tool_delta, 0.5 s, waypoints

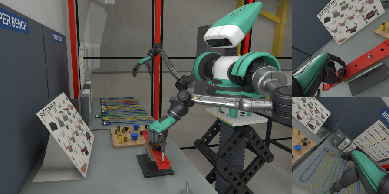R -18 158 1518, -1 100 0, -98 0 -22, 96, tips 15 -12 123, 21 106 124, 4 106 125, -13 107 122, -28 104 102. L 48 367 802, -1 100 0, 97 1 22, 7, tips -4 -31 124, 33 -61 126, 7 -44 74, -10 -41 67, -22 -40 60. Base. Camera 463, 0 20 98, 100 -1 0

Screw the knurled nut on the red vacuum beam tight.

R500500500t500500500 L500500500500500500509t520504500i482495500m500500500r500500500l500500500 B500500500
